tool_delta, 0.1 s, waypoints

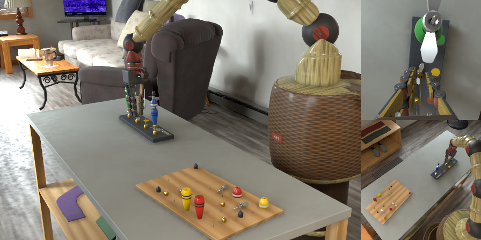R -193 559 1835, 0 100 0, 80 0 60, 22. Base. Camera 628, -1 31 95, 100 3 0

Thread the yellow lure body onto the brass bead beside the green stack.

R501499468500500500500 B500500500
